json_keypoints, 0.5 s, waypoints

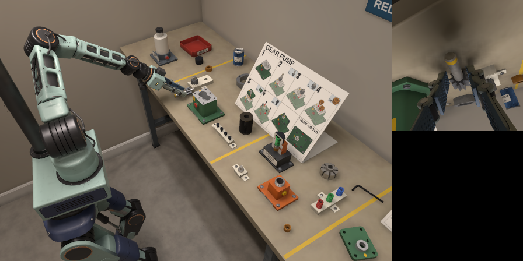R 509 387 890, 73 -6 -69, 8 100 0, 32. Base. Camera 200 -762 1805, 21 67 -71, 93 -36 -6
{"arm": {"points": [422.2, 394.2, 972.4, 507.2, 361.2, 890.1, 511.5, 413.4, 890.3]}, "base": [0.0, 0.0, 0.000]}

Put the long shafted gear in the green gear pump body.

{"arm": {"points": [421.3, 393.7, 962.6, 506.5, 360.7, 880.5, 510.8, 412.9, 880.7]}}
